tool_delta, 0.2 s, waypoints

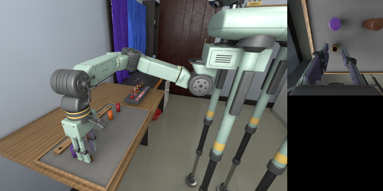R -183 366 326, 1 100 0, 33 0 95, 33. Base. Camera 419, 0 43 90, 100 -1 0

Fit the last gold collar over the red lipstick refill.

R500500512500500500500 B500500500
